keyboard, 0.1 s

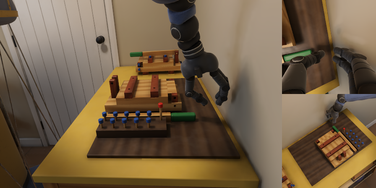R 218 291 583, 38 92 11, 89 -33 -32, 24, tips 0 -24 176, 15 22 178, -15 22 178. Base. Camera 394, -3 40 92, 100 8 0

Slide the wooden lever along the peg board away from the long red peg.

> d3 f3 i1 e2
